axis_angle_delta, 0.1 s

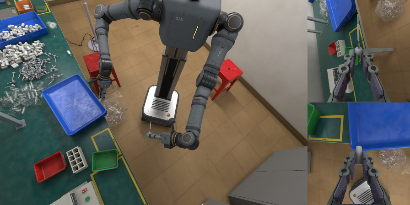R 442 -410 194, 46 -12 -88, -64 -73 -23, 14. L 630 -38 268, -8 -76 -65, -36 63 -69, 14. Camera 826 -48 1038, -46 -2 -89, -23 97 9

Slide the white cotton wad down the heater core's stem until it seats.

right position: 1.8 7.8 2.4; rotation: 0.97 0.09 0.24 10.3; gripper: 1.3
left position: 0.1 0.1 0.0; rotation: -0.94 -0.25 0.24 0.1; gripper: 0.8
